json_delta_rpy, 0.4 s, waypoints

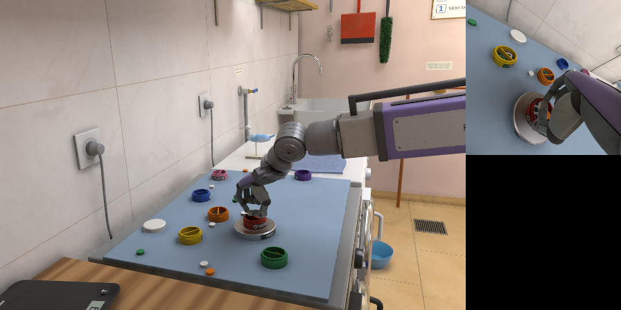R 661 130 906, 0 0 -100, 98 -21 0, 0, tips 17 34 104, 18 62 104, 7 34 79, -8 30 71, -18 31 64. Base. Camera 188 813 1307, 58 -76 -28, -80 -60 -4

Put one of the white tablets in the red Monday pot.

{"arm": {"position": {"x": 0.1, "y": 0.2, "z": -8.7}, "thumb": {"thumb_x": 0.1, "thumb_y": 1.0, "thumb_z": -0.5}, "index": {"index_x": -0.2, "index_y": -1.7, "index_z": -0.8}, "middle": {"middle_x": -0.2, "middle_y": 0.8, "middle_z": 0.6}, "ring": {"ring_x": -0.2, "ring_y": 0.0, "ring_z": -1.0}, "little": {"little_x": 0.5, "little_y": 0.4, "little_z": 1.1}}, "base": {"forward": -0.1, "left": 0.1, "turn_left": 0.0}}
